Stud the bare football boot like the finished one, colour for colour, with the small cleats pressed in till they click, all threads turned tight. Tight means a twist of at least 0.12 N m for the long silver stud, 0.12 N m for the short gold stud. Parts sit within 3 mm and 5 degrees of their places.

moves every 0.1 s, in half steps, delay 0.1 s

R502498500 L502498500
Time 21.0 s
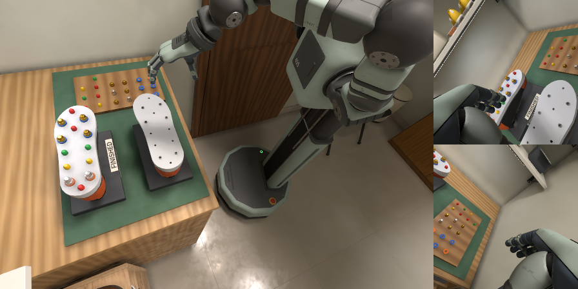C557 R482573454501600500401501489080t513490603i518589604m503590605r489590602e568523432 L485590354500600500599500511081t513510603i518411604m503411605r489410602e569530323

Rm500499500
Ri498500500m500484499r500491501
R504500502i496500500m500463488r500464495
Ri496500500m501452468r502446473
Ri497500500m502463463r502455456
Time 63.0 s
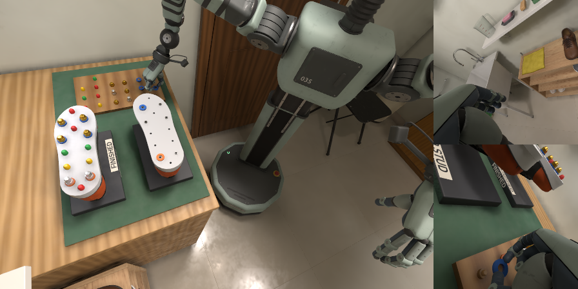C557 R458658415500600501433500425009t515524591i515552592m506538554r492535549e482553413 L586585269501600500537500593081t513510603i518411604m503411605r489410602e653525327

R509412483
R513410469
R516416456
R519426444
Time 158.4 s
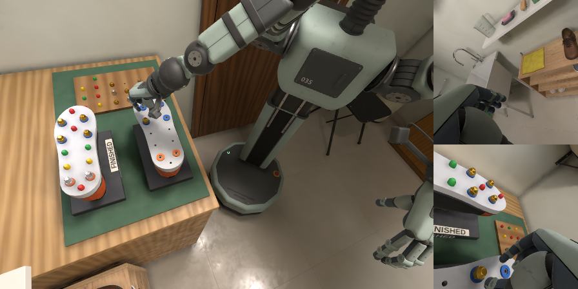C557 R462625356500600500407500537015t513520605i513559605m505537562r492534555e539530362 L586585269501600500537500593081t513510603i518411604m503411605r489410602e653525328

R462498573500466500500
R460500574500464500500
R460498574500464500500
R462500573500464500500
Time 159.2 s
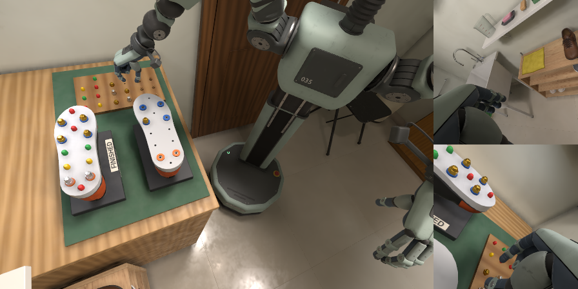C557 R444627389500600500402500480015t513520605i513559605m505537562r492534555e511524390 L586585269501600500537500593081t513510603i518411604m503411605r489410602e653525328

R472552552500464502500
R474558548500462500500e423554543
R476560548500462500500e427564536
R478558548500464502500
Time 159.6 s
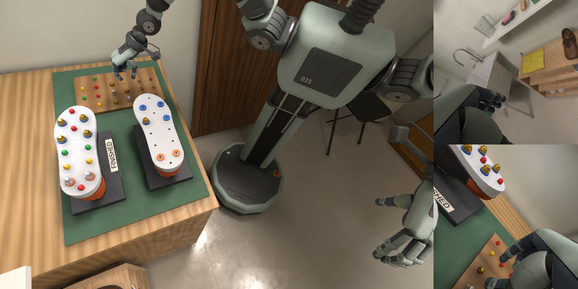C557 R438638399500600501410501457015t513520605i513559605m505537562r492534555e494535402 L586585269501600500537500593081t513510603i518411604m503411605r489410602e653525327

R476556550500464502500
R474556552500464500500
R476556552500466500500
R481552542498468502500
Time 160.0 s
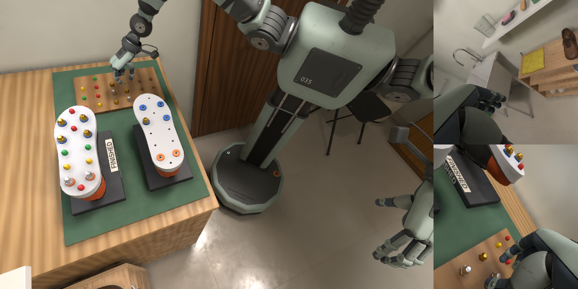C557 R431653412500600501427501432015t513520605i513559605m505537562r492534555e483551416 L586585269501600500537500593081t513510603i518411604m503411605r489410602e653525327

R486546529500472502500
R493534517500480502500
R501524508500488500500
R502516502
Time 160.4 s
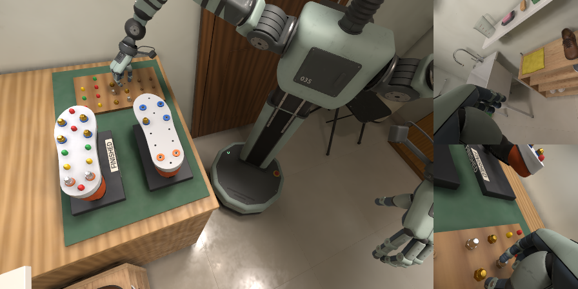C557 R429661416499600501439500421015t513520605i513559605m505537562r492534555e479562423 L585585269501600500537500593081t513510603i518411604m503411605r489410602e653525327

R502510500
R502504502
hold
hold
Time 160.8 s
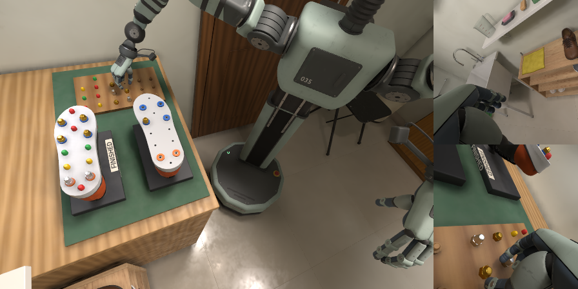C557 R429663416500600501439501420015t513520605i513559605m505537562r492534555e479563423 L586585269501600500537500593081t513510603i518411604m503411605r489410602e653525327

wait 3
R504498500
R504496498
hold
hold
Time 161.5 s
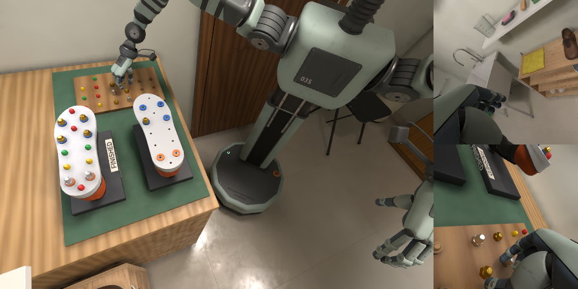C557 R429663416500600501439501421015t513520605i513559605m505537562r492534555e479563423 L586585269501600500537500593081t513510603i518411604m503411605r489410602e653525327

hold
R502506502
R500514502
R500520502
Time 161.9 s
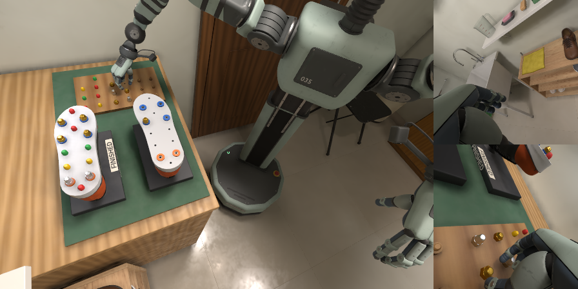C557 R429665416500600501439501420015t513520605i513559605m505537562r492534555e479564424 L586585269501600500537500593081t513510603i518411604m503411605r489410602e653525327

R500522502
R500518502
R502512500
R504508500
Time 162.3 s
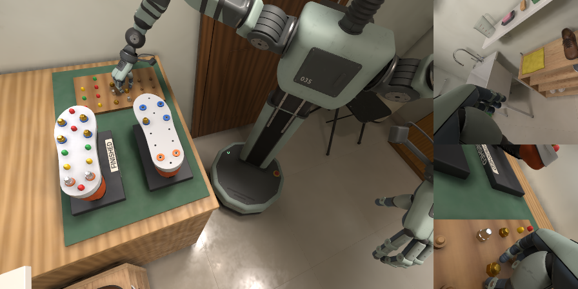C557 R428669416500600501439501420015t513520605i513559605m505537562r492534555e478568425 L586585269501600500537500593081t513510603i518411604m503411605r489410602e653525327

R504504502
R502500502
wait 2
Rt500503500i500499500
Rt500506500i500495500
hold
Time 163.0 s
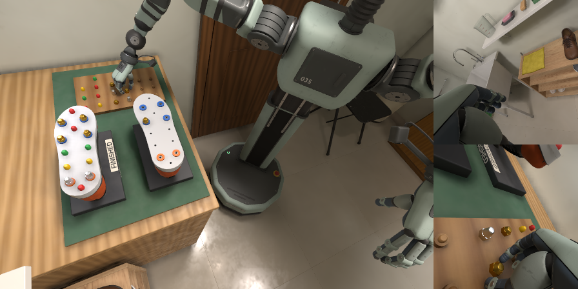C557 R429670416500600501439501421013t513522605i513558605m505537562r492534555e478568426 L586585269501600500537500593081t513510603i518411604m503411605r489410602e653525327

Rt500506500i500495500
Rt500506500i501495500
Rt500506500i501495500
hold
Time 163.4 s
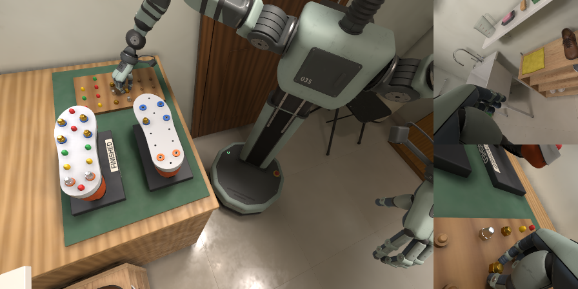C557 R429670416500600501439501420005t513527605i513553606m505537562r492534555e478568426 L586585269501600500537500593081t513510603i518411604m503411605r489410602e653525327

Rt500506498i500496499
Rt501510496i501492497m500500497r500500498
Ri501491497
Rt501511497i502489497r500500497
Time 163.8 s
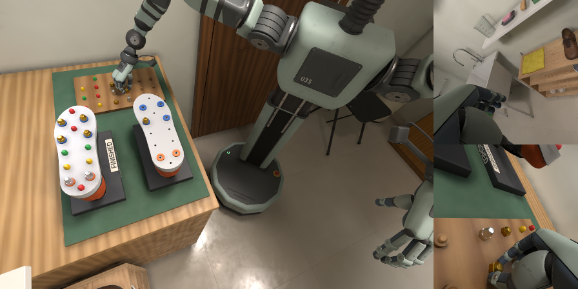C557 R429670416500600501439501420004t513528605i513552606m505537561r492534554e478568426 L586585269501600500537500593081t513510603i518411604m503411605r489410602e653525327

Ri501490497m500500497
Rr500500498
Rm500500497r500500498
hold
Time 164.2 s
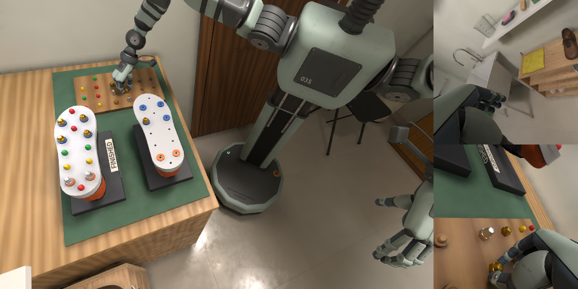C557 R429670416500600501439501420004t513528605i513552606m505537557r492534551e478568426 L586585269501600500537500593081t513510603i518411604m503411605r489410602e653525327

Rm500500497r500500498
hold
R502490502m500500498r500500498
R504480502
R504470500m500501498r500501498
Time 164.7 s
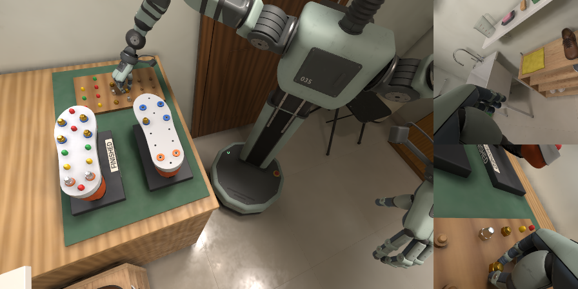C557 R429668416500600501439501420004t513528605i513552606m505537554r492534549e478567425 L586585269501600500537500593081t513510603i518411604m503411605r489410602e653525327

R506462498500498500500
R513450491500496500500
R520438480500494500500
R531428467500494500500r499501499
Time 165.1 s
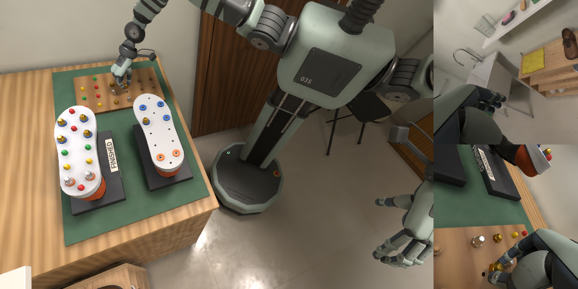C557 R430660414500600501441501419004t513528605i513552606m505538553r492535547e480558420 L586585269501600500537500593081t513510603i518411604m503411605r489410602e653525327

R543422456500492500500e531428457
R548420450500492500500
R548420452500494500500
R544418454500494500500
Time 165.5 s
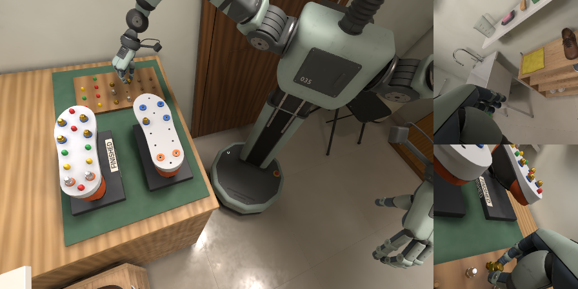C557 R439643404499600501445501416004t513528605i513552606m505538553r491536547e488542409 L586585269501600500537500593081t513510603i518411604m503411605r489410602e653526327

R542418454498492500500
R546422452498492500500
R552432448500492498500
R559452437500492498500
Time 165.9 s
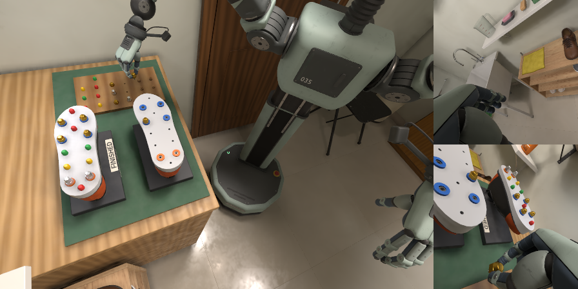C557 R448626393499600501450500414004t513528605i513552606m505538553r491536547e501529400 L586585269501600500537500593081t513510603i518411604m503411605r489410602e653526328

R566474428500492500500
R568490424500494500500
R568496424500494500500
R568498424500492500500
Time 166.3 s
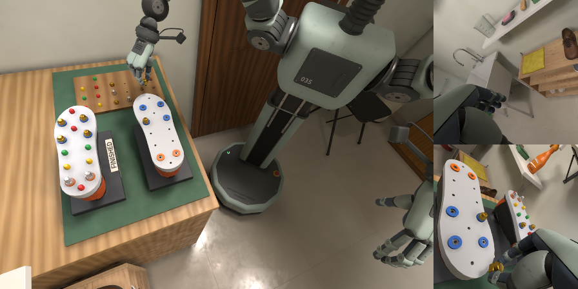C557 R464621374499600501455500411004t513528605i513552606m505538553r491536547e514524388 L586585269501600500537500593081t513510603i518411604m503411605r489410602e652525328

R568500428500492500500
R559508437500494500500
R546516452500494500500
R528522472498494498500
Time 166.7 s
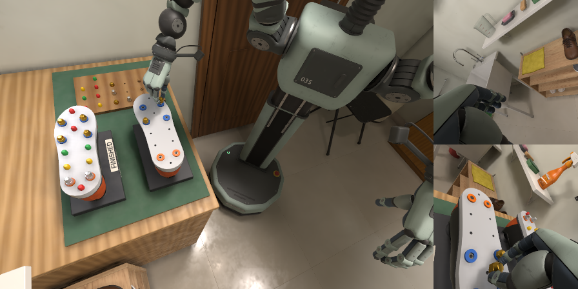C557 R477623360499600501460501408004t513528605i513552606m505538553r491536547e524524378 L586585269501600500537500593081t513510603i518411604m503411605r489410602e653525328

R513524487498494498500e486516479
R504522498
R500514502500498500500
hold
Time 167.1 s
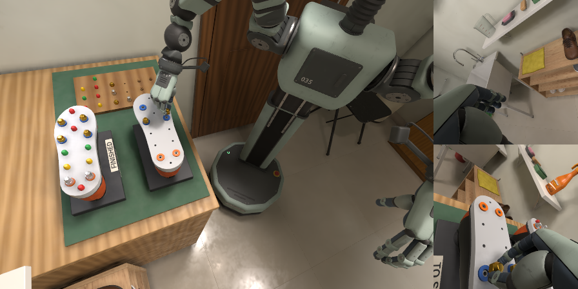C557 R478628358500600501462501407004t513528605i513552606m505538553r491536547e521526375 L586585269501600500537500593081t513510603i518411604m503411605r489410602e653525328

R502500502
hold
hold
hold
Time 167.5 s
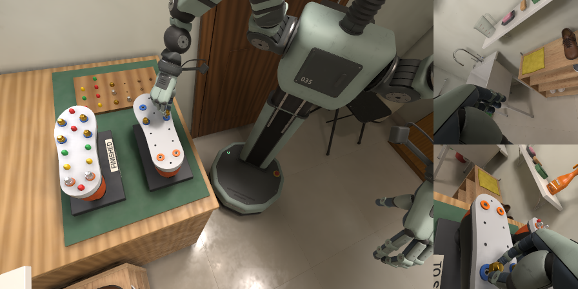C557 R478628358500600501463500407004t513528605i513552606m505538553r491536547e521527375 L586585269501600500537500593081t513510603i518411604m503411605r489410602e653525328

hold
hold
R500500504
hold
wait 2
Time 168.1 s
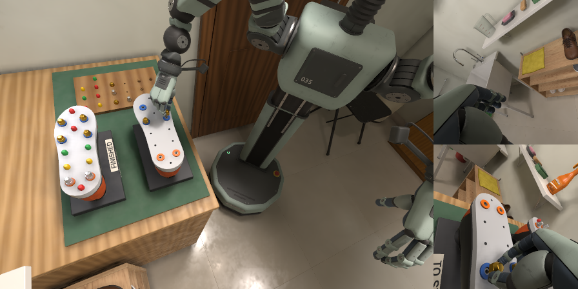C557 R478628358500600501463501407004t513528605i513552606m505538553r491536547e520527375 L586585269501600500537500593081t513510603i518411604m503411605r489410602e653525328

R502500500
R502504500
R502506500500502502500
R500508502
R502508502
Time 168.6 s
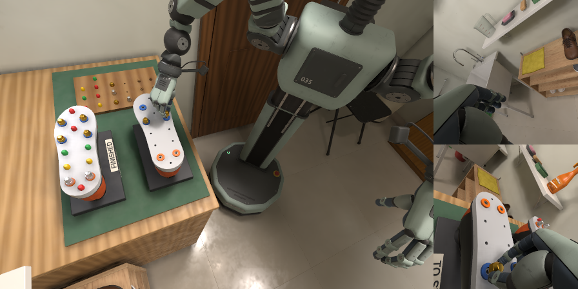C557 R478630358499600501462500408004t513528605i513552606m505538553r491536547e519528374 L586585269501600500537500593081t513510603i518411604m503411605r489410602e653525328

R502506502
hold
hold
hold
Rt501512496i502487496e495496510
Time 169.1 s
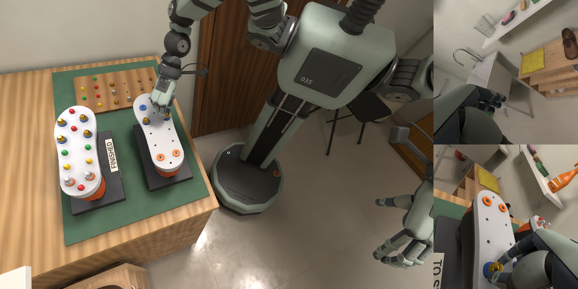C557 R478631358499600501462500408004t513528605i513552606m505538553r491536547e519528374 L586585269501600500537500593081t513510603i518411604m503411605r489410602e653525328

Rt501513496e489484533
Re486480547
R502498502e486482553
Re488488545
